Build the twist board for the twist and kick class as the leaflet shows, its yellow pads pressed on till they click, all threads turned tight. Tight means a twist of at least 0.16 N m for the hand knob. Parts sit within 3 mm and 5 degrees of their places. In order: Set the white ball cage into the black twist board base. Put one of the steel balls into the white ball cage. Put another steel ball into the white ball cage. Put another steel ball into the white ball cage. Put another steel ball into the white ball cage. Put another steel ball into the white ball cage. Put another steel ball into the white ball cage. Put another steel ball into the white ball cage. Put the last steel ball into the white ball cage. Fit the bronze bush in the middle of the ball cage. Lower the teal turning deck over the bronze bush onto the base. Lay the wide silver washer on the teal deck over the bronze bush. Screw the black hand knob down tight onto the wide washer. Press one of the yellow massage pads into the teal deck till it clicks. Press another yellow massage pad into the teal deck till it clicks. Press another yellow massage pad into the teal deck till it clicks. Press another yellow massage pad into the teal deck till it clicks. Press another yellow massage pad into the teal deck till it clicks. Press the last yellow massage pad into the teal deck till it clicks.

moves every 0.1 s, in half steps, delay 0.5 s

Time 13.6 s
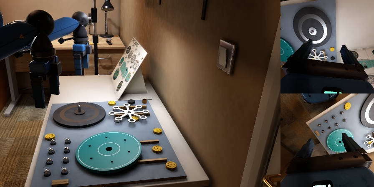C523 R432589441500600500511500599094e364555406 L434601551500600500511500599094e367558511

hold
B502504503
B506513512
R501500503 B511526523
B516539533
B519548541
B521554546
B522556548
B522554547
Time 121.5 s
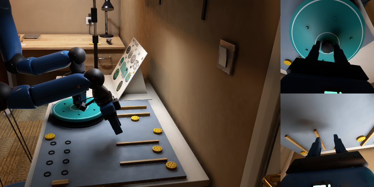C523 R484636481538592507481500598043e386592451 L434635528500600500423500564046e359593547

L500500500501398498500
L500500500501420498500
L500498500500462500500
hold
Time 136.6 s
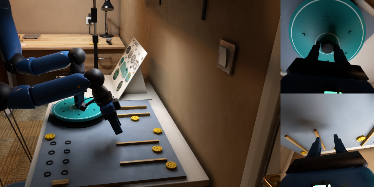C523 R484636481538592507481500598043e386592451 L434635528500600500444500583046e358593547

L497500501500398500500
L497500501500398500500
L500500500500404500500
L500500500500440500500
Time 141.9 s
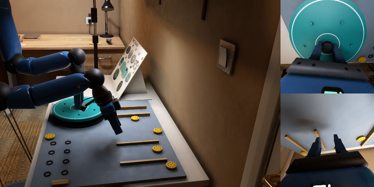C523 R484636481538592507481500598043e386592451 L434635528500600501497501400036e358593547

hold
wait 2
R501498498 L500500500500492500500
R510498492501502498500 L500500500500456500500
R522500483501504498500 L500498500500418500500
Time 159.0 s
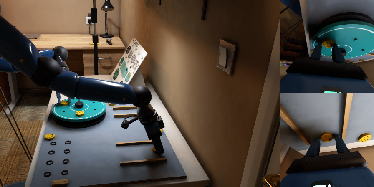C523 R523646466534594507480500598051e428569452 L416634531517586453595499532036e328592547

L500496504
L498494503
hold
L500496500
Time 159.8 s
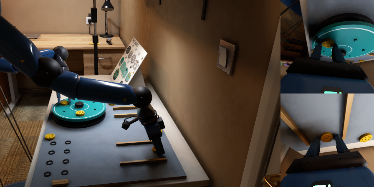C523 R524647466533594507480500598051e428569452 L416634532516587453595500532036e328593547

R500500500500500500460 L499498502501500498500
hold
R498500499500500500460
R500500500500500500490
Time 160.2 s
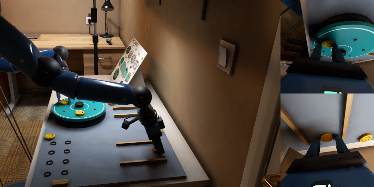C523 R524646466533594507480500598051e428569452 L416634532516587453595500532036e328593547

R499494502500500500490 L502496501
R495482504500500500490 L501486505500498500500
R485470514 L504480516498494499500
R468460535 L508482533498490499500
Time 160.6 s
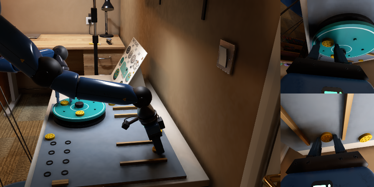C523 R524647466533594507480500598037e428569452 L416633532517587453595499532045e328593547

R450460554 L515490553498484499500
R434468568 L521500575496476500500
R425478576 L524512589494472499500
R423486580 L529520593495472497500
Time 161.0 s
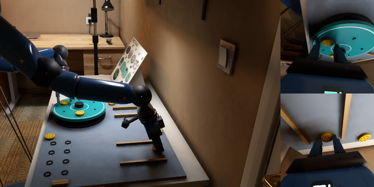C523 R523645466533594507480500598036e427570452 L416632533517587453594499533045e328593547

R424490581 L526522590497472498500
R424492581 L525520584498472499500
R424492578 L520518572498478499500
R423492580 L514512550499484497500
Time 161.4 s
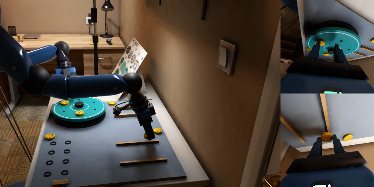C523 R515637475534594507480500598036e415579455 L419630541522586454591499542045e332593545

R423492580 L509506528501490498500
R423490580 L503502511500496500500
R424490578
R424490578
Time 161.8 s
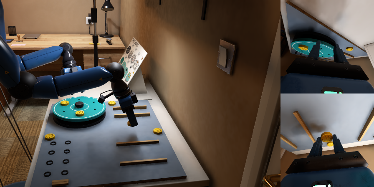C523 R498634492534594507480500598036e403585460 L425634561533583456580500561045e339594546

R426492579
R426492579
R428492576
R433496570
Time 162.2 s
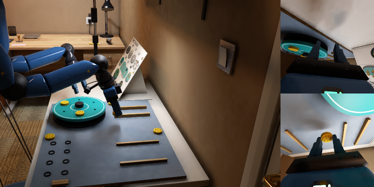C523 R481632510534594507480500598036e394588463 L428636571539582459573500569045e342594547

R447504555
R466512534
R484514516
R497508505
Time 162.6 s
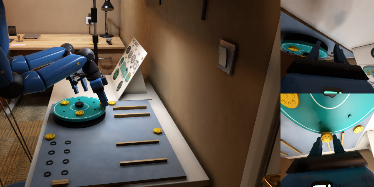C523 R462630530534594507480500598036e388588468 L428636571539582459573500569045e342594547

R500502500
hold
hold
R500506500
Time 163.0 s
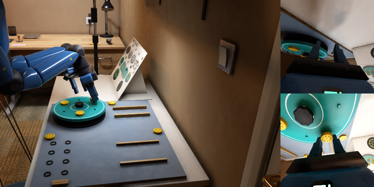C523 R450631542533594507480500598036e386587473 L428636571539582459573500569045e342594547

R503514499
R503520499
R503522499
R503522499
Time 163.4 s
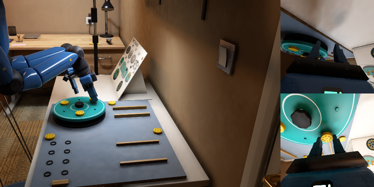C523 R450632542533594507480499598036e385587473 L428636571539582459573500569045e342594547

R504528500
R504530500
hold
R503518499 L505504503
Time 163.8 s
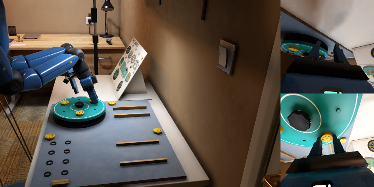C523 R450635543533594507480499598036e385587473 L428636571539582459573500569045e342594547

R501506498
R502498497
R503494495
hold
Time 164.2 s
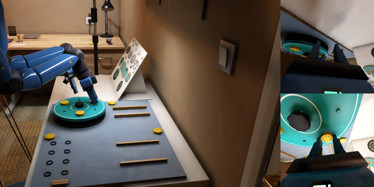C523 R450635543534594508480499598036e386587473 L427636571539582459573500569045e341594547

R503494499
R503494499498500499500
hold
hold
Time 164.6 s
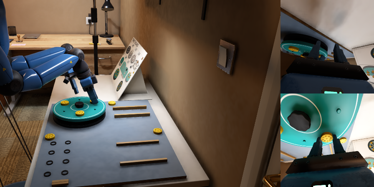C523 R450635542533594507480499598036e385588473 L428636571539582459573500569045e342594547

R500496500500500500514
hold
hold
hold
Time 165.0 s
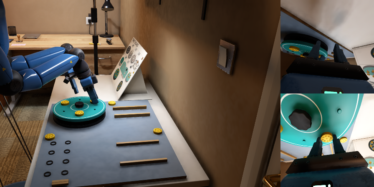C523 R451634542533594507480500598036e385587472 L428636571539582459573500569045e342594547

hold
hold
R500500500
R504490498
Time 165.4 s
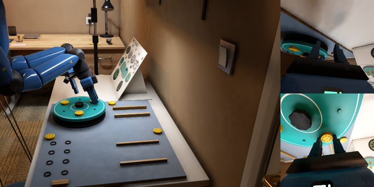C523 R451634542533594507480499598036e385587472 L428636571539582459573500569045e342594547

R511478493
R528474484501498498500
R548478473500496496500
R570486460500496496500
R584496452500496496500
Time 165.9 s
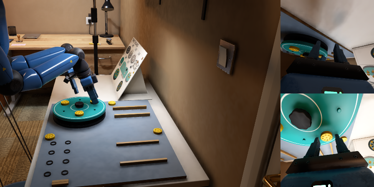C523 R451634542534594507480500598050e386587473 L428636571539582459573500569045e342594547

R589504451501496494500
R590510449501496494500
R589510448501496494500
R588510450501496494500
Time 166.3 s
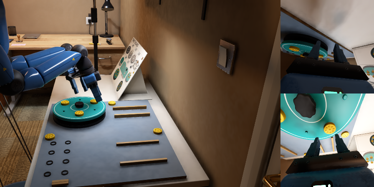C523 R457629538535593508479500598050e388587472 L428636571539582459573500569045e342594547

R588512450502496492500
R589510451502494492500
R589512448501494494500
R589510451503496495500
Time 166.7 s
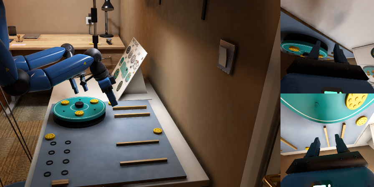C523 R474629529538592509476500597050e395586469 L428636571539582459573500569045e342594547

R588512450503496495500
R587514451501496494500
R576520457501496494500
R562526465501498494500
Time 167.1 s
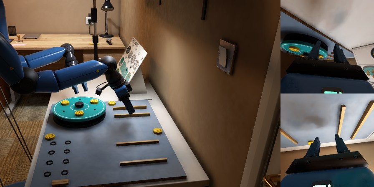C523 R496632516542590513472500596050e404583467 L428636571539582459573500569045e342594547

R539526477
R518522490
R504514498500498500500
R500504500
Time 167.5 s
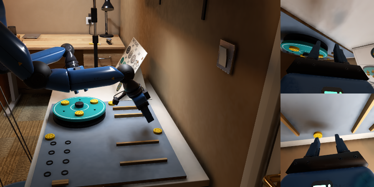C523 R516635505545588516469499595050e417576465 L428636571539582459573500569045e342594547

hold
hold
R500508500
R500516500498502499500
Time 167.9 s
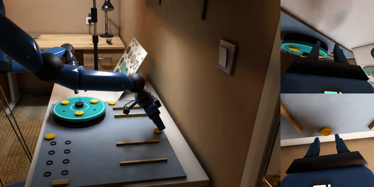C523 R526641499547587517468499595050e426568465 L428636571539582459573500569045e342594547

R498518499
R497518501
R500510500501500498500
hold
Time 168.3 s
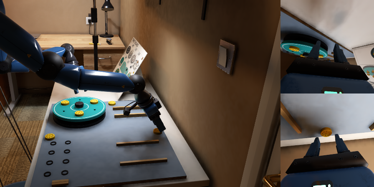C523 R526642499547587517467499594050e426568465 L428636571539582459573500569045e342594547

hold
hold
R497500501500500500460
R499500502500500500460
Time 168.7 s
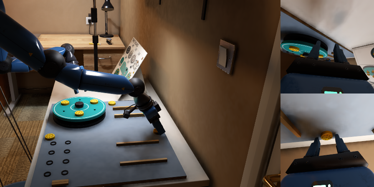C523 R526645499547587516468500595050e428566465 L428636571539582459573500569045e342594547

R500500500500500500460
R500498500500500500460
R500498500500500500490
R500500500500500500490
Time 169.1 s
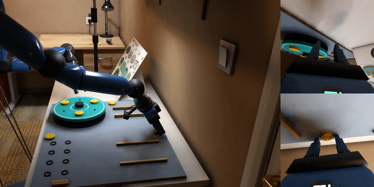C523 R526646499548586516468500595050e428566465 L428636571539582459573500569045e342594547

R498498499500500500490
R495488501
R488478505
R465470512500502500500
R442466519500504500500
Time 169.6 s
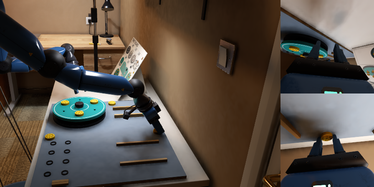C523 R526646499548586516468500595036e427566465 L428636571539582459573500569045e342594547

R420470525500504500500
R407476531500504500500
R403480531500504500500
R403484531499506502500
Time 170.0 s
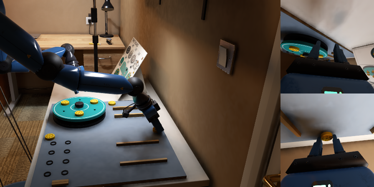C523 R525643500548586516468500595036e425569465 L428636571539582459573500569045e342594547

R405486532499506502500
R404484534500504500500
R402484533502504501500
R402486533502506501500
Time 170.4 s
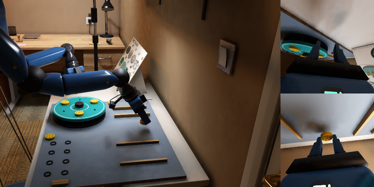C523 R509637505548586515470500596036e408582463 L428636571539582459573500569045e342594547

R402486533
R405486532500504500500
R417492527499504502500
R433500523499504502500
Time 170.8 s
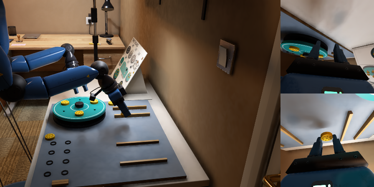C523 R490633511549586513474500597036e392589461 L428636571539582459573500569045e342594547

R456508516
R477514507
R491510504
hold
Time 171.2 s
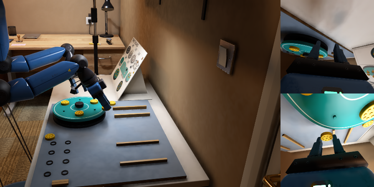C523 R466630519549586512478500597036e380592458 L428636571539582459573500569045e342594547

hold
R500506500
R500514500501502498500
R500518500
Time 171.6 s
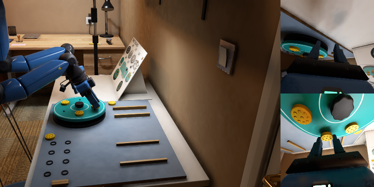C523 R455631523549587510480500598036e376593456 L428636571539582459573500569045e342594547

R501520498
R503522499
R504526498
R504528498
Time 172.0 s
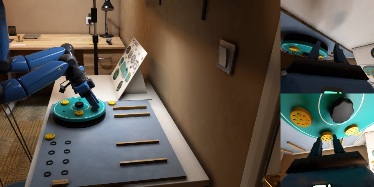C523 R455632523549587510480500598036e376593456 L428636571539582459573500569045e342594547

hold
R503520495
R500512493
R499502495
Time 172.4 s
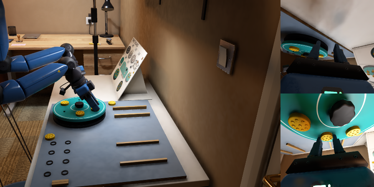C523 R455634523550586511480499598036e375593456 L427636571539582459573500569045e342594547

R498494496
R497494498
R498494499
hold
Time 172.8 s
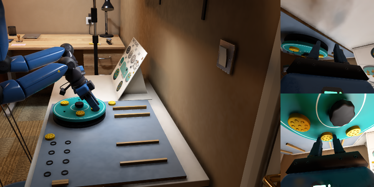C523 R455634523550586511480499598036e375593456 L427636571539582459573500569045e341594547

hold
hold
R500496500502500501515
hold
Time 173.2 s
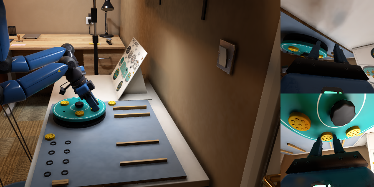C523 R455634523549586510481500598036e375593456 L428636571539582459573500569045e342594547

hold
hold
hold
hold
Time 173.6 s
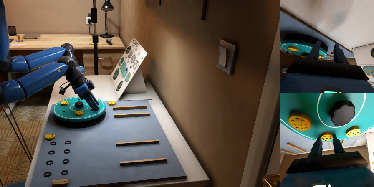C523 R455634523550586510480500598036e375593456 L428636571539582459573500569045e342594547

R497496498499500502500
R494484494
R484474484499504506500
R467474462499510513500
